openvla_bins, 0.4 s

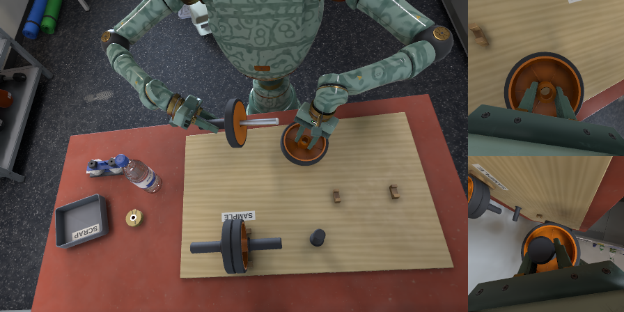R -54 -94 907, 90 44 7, 25 -62 74, 30. L 221 -46 915, -15 59 79, -84 -51 22, 34. Base. Camera 937, -17 -40 -90

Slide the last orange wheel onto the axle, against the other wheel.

124 129 124 128 130 131 1 113 143 90 168 61 106 1 128 128 128
